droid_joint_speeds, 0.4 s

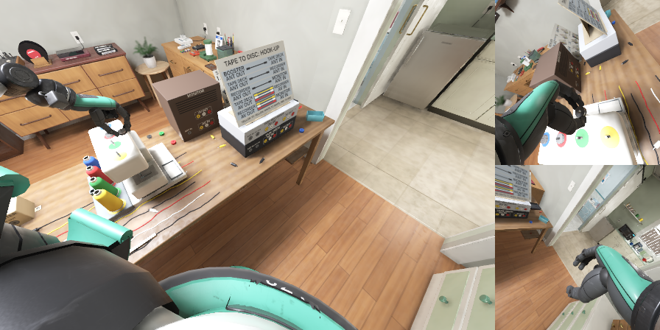R joints 93 113 -47 128 103 -81 20, 314 -398 544, 14 0 -99, 99 0 14, 44, tips 16 17 125, 24 76 125, 6 76 125, -10 40 66, -21 39 59. L joints 95 110 -94 96 108 -55 -32, 361 576 302, 1 -1 -100, -98 20 -1, 18, tips 15 -28 124, 24 -61 125, 7 -62 125, -10 -43 56, -22 -42 51. Torso joints 331. Base. Head 20 48. Camera 93 27 642, 59 23 -77, 34 -94 -2

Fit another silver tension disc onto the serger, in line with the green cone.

[0.00, 0.00, -0.01, 0.00, 0.00, 0.01, 0.00, 0.54, 0.000, 0.000, 0.000, 0.000, 0.000, 0.000, 0.000, 0.000, 0.000, 0.000, 0.000, 0.000, 0.000, 0.000, 0.000, 0.15, 0.03, -0.09, -0.35, 0.13, -0.15, -0.35, 0.97, 0.000, 0.000, 0.000, 0.000, 0.000, 0.000, 0.000, 0.000, 0.000, 0.000, 0.000, 0.000, 0.000, 0.000, 0.000, 0.001, 0.000, 0.000, 0.000, 0.00, 0.00]
